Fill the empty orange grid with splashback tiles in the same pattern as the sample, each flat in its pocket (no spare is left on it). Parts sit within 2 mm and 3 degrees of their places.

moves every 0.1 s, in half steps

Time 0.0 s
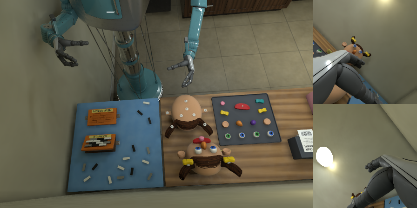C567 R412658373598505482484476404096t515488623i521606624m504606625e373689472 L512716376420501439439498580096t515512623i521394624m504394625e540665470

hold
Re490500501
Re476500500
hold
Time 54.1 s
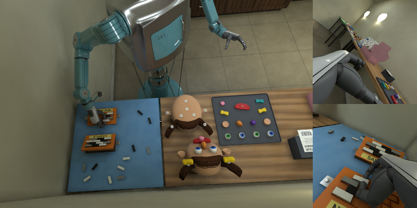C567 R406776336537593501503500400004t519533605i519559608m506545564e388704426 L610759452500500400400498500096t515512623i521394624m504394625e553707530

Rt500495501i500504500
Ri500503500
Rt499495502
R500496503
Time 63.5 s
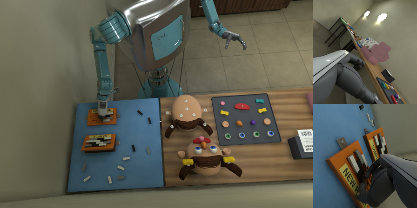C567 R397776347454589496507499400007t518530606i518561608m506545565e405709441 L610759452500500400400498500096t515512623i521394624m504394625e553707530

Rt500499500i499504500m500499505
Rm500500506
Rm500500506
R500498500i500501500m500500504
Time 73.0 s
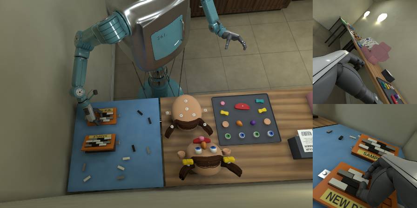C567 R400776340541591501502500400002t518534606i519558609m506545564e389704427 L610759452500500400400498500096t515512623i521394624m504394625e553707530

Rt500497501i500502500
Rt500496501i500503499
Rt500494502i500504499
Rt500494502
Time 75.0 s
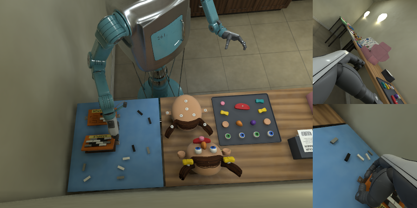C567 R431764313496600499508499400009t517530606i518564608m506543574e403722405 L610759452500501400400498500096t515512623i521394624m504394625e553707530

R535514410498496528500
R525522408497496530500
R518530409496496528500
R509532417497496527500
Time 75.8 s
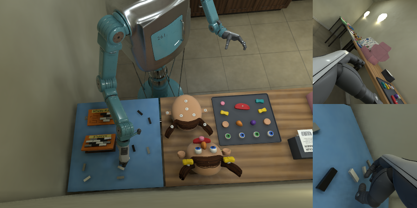C567 R435773282460591495513500401009t517530606i518564608m506543574e419725373 L610759451500501400400498500096t515512623i521394624m504394625e553707530

R497504494
hold
hold
hold
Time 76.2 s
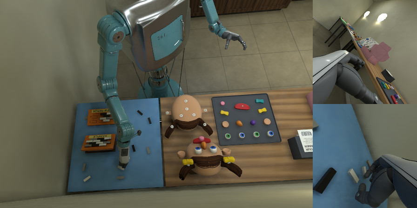C567 R435774281458591494513500401009t517530606i518564608m506543574e419725373 L610759452500500400400498500096t515512623i521394624m504394625e553707530

R504512502
R507522502500498500500
R507524502
R504518502
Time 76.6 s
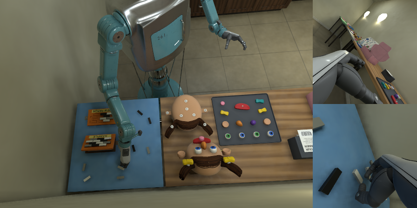C567 R436777281458591494514500401009t517530606i518564608m506543574e420725373 L610759451500500400400498500096t515512623i521394624m504394625e553707530

R503514500
R500510500
R500506500
hold
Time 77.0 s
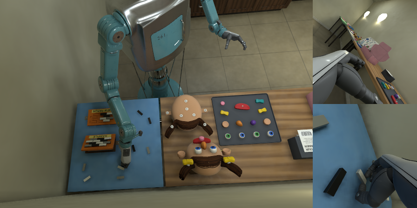C567 R436779281459591494514499401009t517530606i518564607m506543574e421725373 L610759452500500400400498500096t515512623i521394624m504394625e553707530

hold
Rt500503500i500498500
Rt500505500i500495500
hold
Ri500495500
Ri500496501
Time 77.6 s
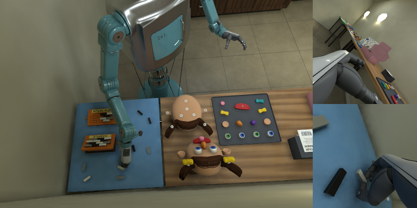C567 R436779281459591494514499401002t517534606i518560607m506543574e421725373 L610759452500500400400498500096t515512623i521394624m504394625e553707530

Rt500497500i500499500
Rt501500498i501498498m500500498
Rt501504497i501496497m500500497
Rt501506497i501495497m500500497
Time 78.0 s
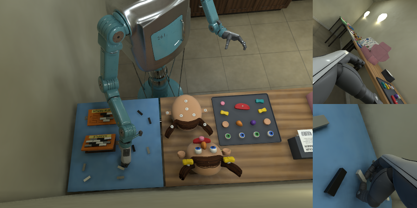C567 R436780281459591494514500401002t518534605i519558606m506543573e421725373 L610759451500500400400498500096t515512623i521394624m504394625e553707530

R500494500t500504499i500495499m500500497
R500486503t500502500i500497500m500500497
R500478518t500501500i500498500m500500497
R502474541m500500497
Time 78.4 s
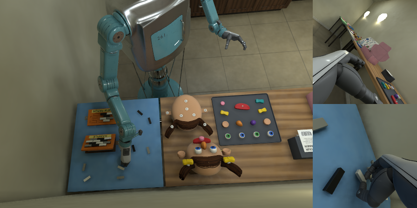C567 R436777283459591494514500401002t518534606i518558608m507543569e420725375 L610759451500501400400498500096t515512623i521394624m504394625e553707530

R499466568501502501500t500503499i501497499m500500497
R493460585i501496499
R482460591501504501500t500504498i501495498m500501498
R474464593t500505498m500501498
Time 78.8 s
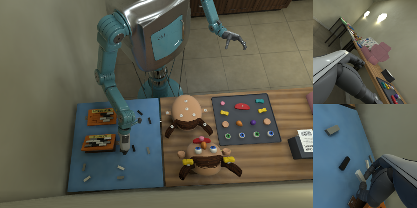C567 R435769299458591495513500401002t518534606i519557608m507544566e413727388 L610759452500500400400498500096t515512623i521394624m504394625e553707530

R465470593500504503500t500506497i501495497m500501498
R455476591t500507497i501494496m500501498
R447484588i501493496
R443490583501502501500t501507497e451462587
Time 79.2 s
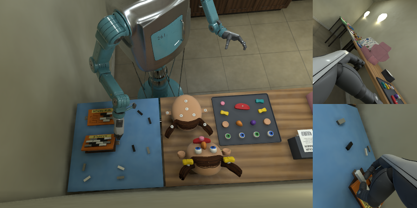C567 R426764318457590495511500401002t517534606i519557608m507545563e404723406 L610759452500500400400498500096t515512623i521394624m504394625e553707530

R436498579501504501500e456454585
R429504574t501506497i501494497e460448584
R423512567500504500500t500504498i501496498e466446582
R419518559t500503498i501497498e472446571
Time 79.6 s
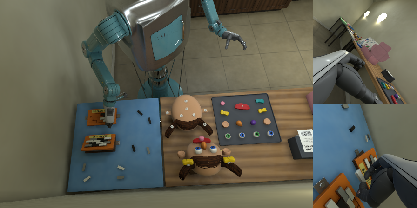C567 R411765334457590496509500400002t518534606i518557608m507545563e396712424 L610759451500500400400498500096t515512623i521394624m504394625e553707530

R422524548500502503500m500499501e479452554
R429528537500502503500t500503499
R438530523m500499502
R450526516501502501500
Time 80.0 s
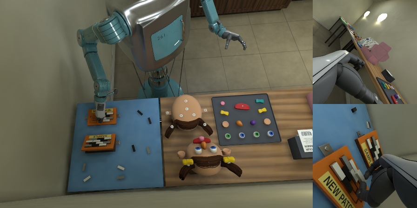C567 R396770342456590497508500400002t518534606i519557608m507544564e392704433 L610759452500501400400498500096t515512623i521394624m504394625e553707530

R471518510
R490510504
hold
hold
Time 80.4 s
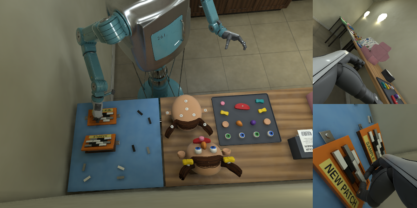C567 R392773343455589497507500400002t518534606i519557608m507544565e392703434 L610759452500501400400498500096t515512623i521394624m504394625e553707530

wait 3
R501500499
hold
hold
R501500501
hold
hold
R500504500
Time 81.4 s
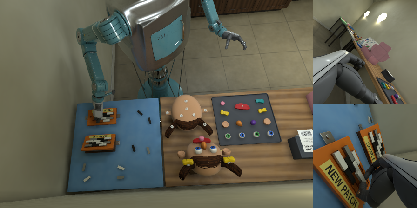C567 R393773343455589497507500400002t518534606i519557608m507544565e392703433 L610759452500500400400498500096t515512623i521394624m504394625e553707530

R497508500504502502500
R497510500
R500510500
R500508500
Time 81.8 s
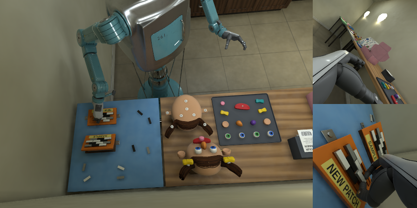C567 R392774343454589499506502400002t518534606i519557608m507544565e392704432 L610759451500501400400498500096t515512623i521394624m504394625e553707530

R500506500
R501504501
R503502500
hold
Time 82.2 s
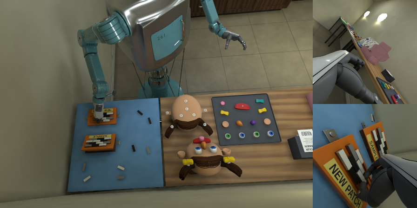C567 R392775343454589499506502400002t518534606i519557608m507544565e393705432 L610759451500500400400498500096t515512623i521394624m504394625e553707530

R501502499499500499500t500502499i500498499
R500502500t500501500i500499500
Rt500499500i500501500
Rt500499500i500502500
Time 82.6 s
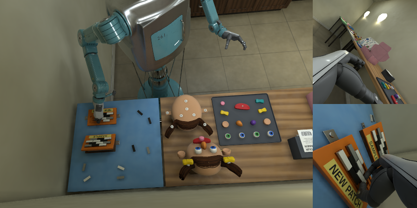C567 R393775343455589499506502400003t518533607i519558607m507544565e393705433 L610759452500500400400498500096t515512623i521394624m504394625e553707530

Rt500498500i500503500
Rt500497499i500503500
Rt500496500i499505500m500500501
Rt500498500m500499505
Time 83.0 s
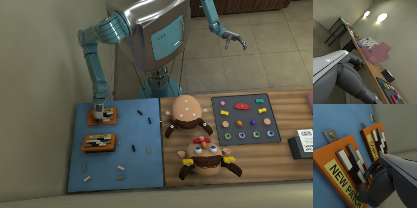C567 R393776343455589499506502400008t518530606i519561607m507544565e393705433 L610759451500500400400498500096t515512623i521394624m504394625e553707530

R500498500m500500506
R500492500t500501500m500500506
R501484499501498499500
R509480498507494499500m500500503
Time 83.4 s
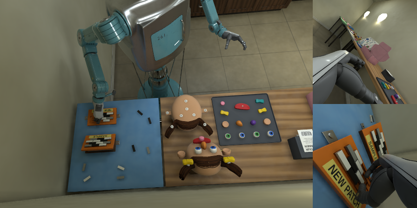C567 R393774343455589499506502400009t518529607i518564607m507544572e392704433 L610759452500500400400498500096t515512623i521394624m504394625e553707530

R517482498514488501500
R530482495518480502500
R541482492521478503500
R549482491522476504500
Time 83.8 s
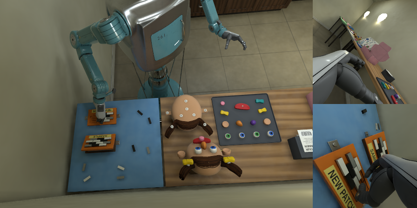C567 R398770342454589504518514403009t518530607i518564607m507543574e385700426 L610759452500500400400498500096t515512623i521394624m504394625e553707530

R550486493521476505500
R550488493518474505500
R550490493517474507500
R551492494517472507500e485498438
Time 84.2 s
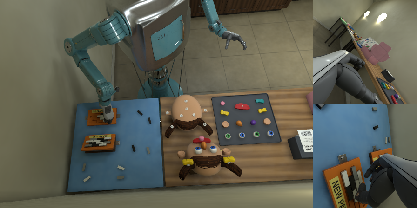C567 R409767341449586507535528411009t518530607i518564607m507543574e381700414 L610759452500500400400498500096t515512623i521394624m504394625e553707530

R550492493514472506500e489498437
R550492493511470506500
R550494493510470505500
R551494494507470502500
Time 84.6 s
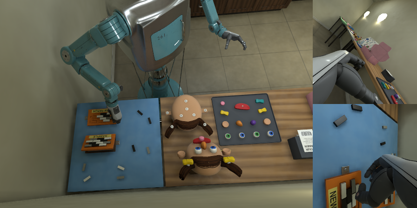C567 R419766340444583503551537423009t518530607i518564607m507543574e379700402 L610759451500500400400498500096t515512623i521394624m504394625e553707530

R551496494504468502500
R551496494503468500500
R550496493501468499500
R550498493502466496500
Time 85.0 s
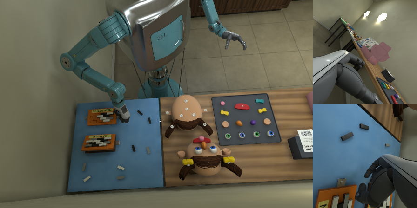C567 R430765338444582491567539438009t518530607i518564607m507543574e380701393 L610759451500500400400498500096t515512623i521394624m504394625e553707530

R550500493500466494500
R551500494499468493500
R551500494499468493500
R551500494499466490500
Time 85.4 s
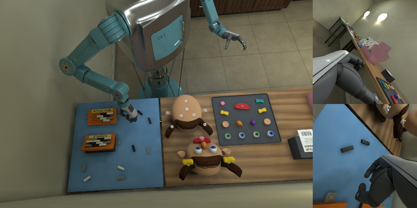C567 R441765336451584478582536456009t518530607i518564607m507543574e381700386 L610759452500500400400498500096t515512623i521394624m504394625e553707530

R550502493499466487500
R550502493499468487500
R550504493499468487500
R550506493499468484500
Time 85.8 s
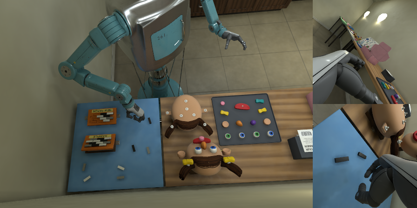C567 R452765334465588467593529477009t518530607i518564607m507544574e382699380 L610759452500500400400498500096t515512623i521394624m504394625e553707530

R548508494499468484500
R550510496501468483500
R550510493501468483500
R548514494504468483500
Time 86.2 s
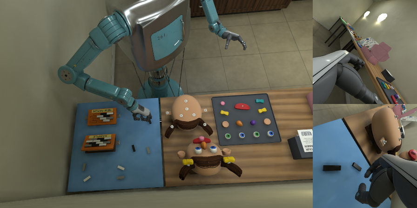C567 R463767333484591461598517499009t518530607i518564607m507544574e383697373 L610759452500500400400498500096t515512623i521394624m504394625e553707530

R547518496504468483500
R540522497504470483500
R531524496504470483500
R520522495505474485500
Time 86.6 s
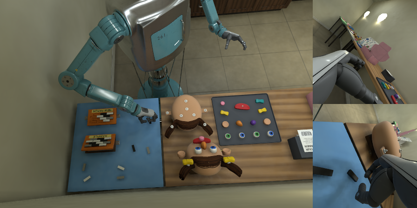C567 R473772332503593462597506522009t518530607i518564607m507544574e387695363 L610759452500500400400498500096t515512623i521394624m504394625e553707530

R510516496503480489500
R503510497502490493500
hold
hold
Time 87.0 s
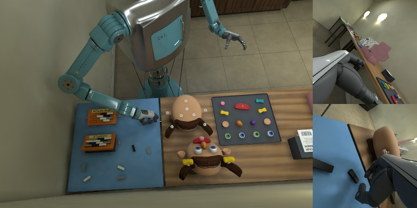C567 R474774331512593464595500530009t518530607i518564607m507544574e388692358 L610759451500500400400498500096t515512623i521394624m504394625e553707530

R500500503
hold
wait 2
R500510503500498500500
R498520507
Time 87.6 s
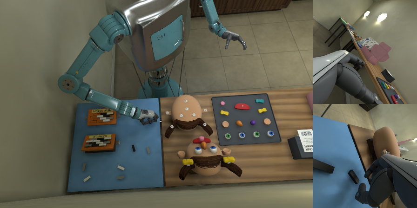C567 R474775332512593464595500531009t518530607i518564607m507544574e389692358 L610759452500500400400498500096t515512623i521394624m504394625e553707530

R498522507
R498520504
R500516500
R500510500
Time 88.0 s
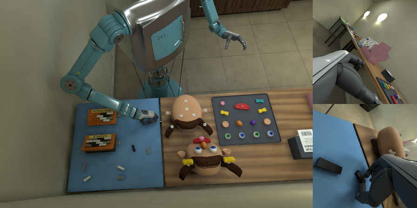C567 R474779333512593464595500531009t518530607i518564607m507544574e390694359 L610759452500500400400498500096t515512623i521394624m504394625e553707530

R500504500
hold
Rt500503500i500498501
Rt500505500i500496501
Ri500495500
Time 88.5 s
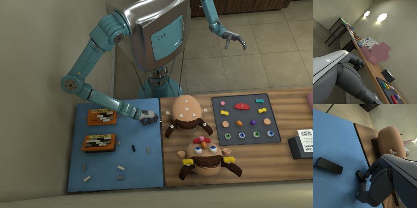C567 R474779333512593464595500531006t518532607i518563608m507544574e390695359 L610759452500500400400498500096t515512623i521394624m504394625e553707530

Ri501495500
Ri501495500
Rt500498500i500499500
Rt500501498i500498498m500500498
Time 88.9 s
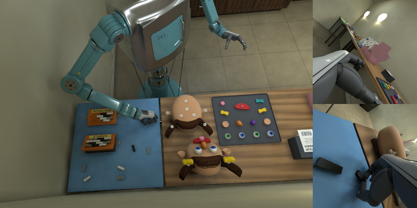C567 R474779333512593464595500531002t517533607i518559608m507544574e390695359 L610759452500500400400498500096t515512623i521394624m504394625e553707530

Rt501504497i501496497m500500497
Rt501506497i501495498m500500497
R500494500m500500497
R499488501t500503499i500497499m500500497
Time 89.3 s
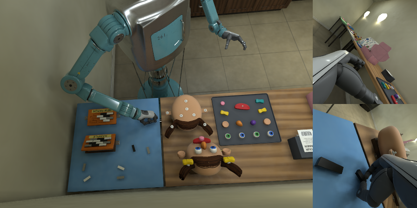C567 R474779333512593464595500531001t518534605i519558607m507544571e390694359 L610759451500500400400498500096t515512623i521394624m504394625e553707530

R489484499500510500500t500502499i500498499m500500497
R476486500500522500500m500500497
R462484502500530500500m500500497
R450482502500534500500
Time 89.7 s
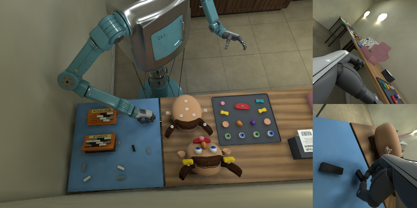C567 R469776333507593463598500519001t518534606i518558607m507544567e385693365 L610759451500500400400498500096t515512623i521394624m504394625e553707530

R445482501499538501500
R443484500499538501500t500503499i501496498m500501499
R441484500499538501500t500504499i501495498m500501498
R441486500499538501500
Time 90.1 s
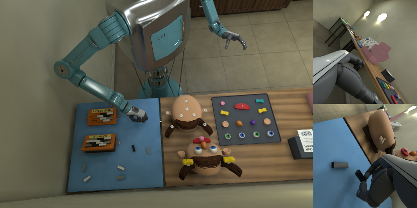C567 R457772333497593463600500492002t518534606i519558607m507545565e378694382 L610759452500500400400498500096t515512623i521394624m504394625e553707530

R442488501499538501500t500505498i501494498
R442488501499538501500t500506497i501494497m500500499e500518596
R440490502499538501500
R440492502499538501500
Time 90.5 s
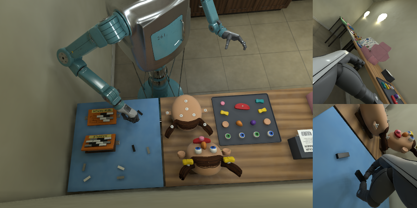C567 R444770333486593465594501465002t518534606i518558608m507545563e378697401 L610759452500500400400498500096t515512623i521394624m504394625e553707530

R442494501499538501500t501507497i501493496
R442494501499538501500t501504498i501495497
R440494502499538501500t500502499i500497498
R442494501499538501500m500500501
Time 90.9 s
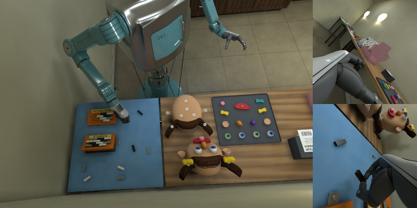C567 R431768334476592469580501440002t518534606i518558608m507545563e381700416 L610759451500500400400498500096t515512623i521394624m504394625e553707530

R442496501499538501500
R442498501500538500500
R442500501500538500500
R441502500499536501500
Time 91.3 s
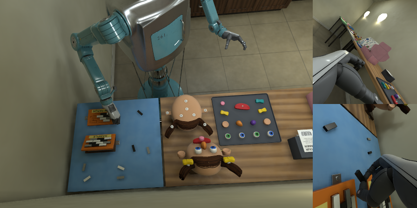C567 R418768334469592477561501421002t518534606i518558608m507545564e387703426 L610759452500500400400498500096t515512623i521394624m504394625e553707530

R442504501499536501500
R440504502499538501500
R442506501499538501500
R443510503499538501500
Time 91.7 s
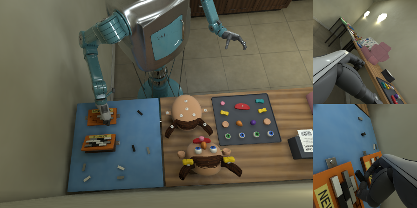C567 R406769335463592485537500407002t518534606i518558608m507545564e394707431 L610759452500500400400498500096t515512623i521394624m504394625e553707530

R448512501499538501500
R452512500501536501500
R460512501501532501500t500503499i501497498m500500501e522520494
R469512501500524500500e505508493
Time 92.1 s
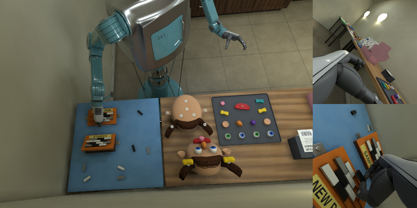C567 R395771336461592496512501401002t518534606i518558608m507545564e401713432 L610759452500501400400498500096t515512623i521394624m504394625e553707530

R482508500499514501500e499502496
R494506500e500502497
Re501502499
hold
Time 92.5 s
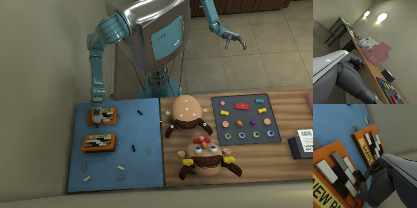C567 R393773336460592497506500400002t518534606i519558607m507545565e401713431 L610759452500500400400498500096t515512623i521394624m504394625e553707530

hold
R500504500503498500500
R499508501504496499500
R497510500
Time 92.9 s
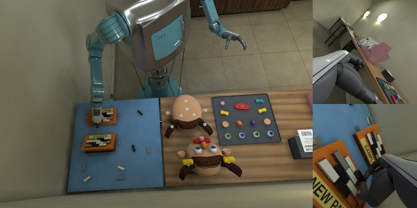C567 R393774336460592498508502400002t518534606i519558607m507545565e400713431 L610759451500501400400498500096t515512623i521394624m504394625e553707530

R499510499
R501508499
Re492494497
R503502500
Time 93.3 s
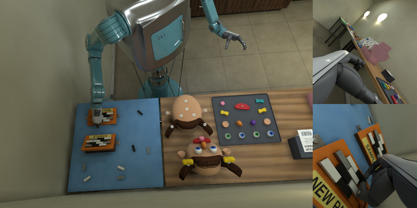C567 R393775336460592498508502400002t518534606i519558607m507545565e400712430 L610759451500500400400498500096t515512623i521394624m504394625e553707530

Re485490495
R501502501
R500502500500500497500t500502499i500498499
Rt500501500i500499500
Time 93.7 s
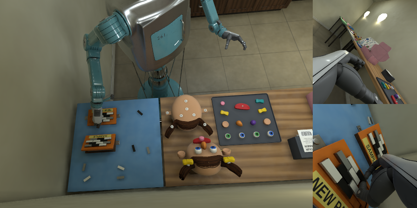C567 R393775336461592498508502400002t518534606i519558607m507545565e398711429 L610759451500500400400498500096t515512623i521394624m504394625e553707530

Rt500499500i500501500
Rt500498500
Rt500498500i500502500
Rt500497500i500503500
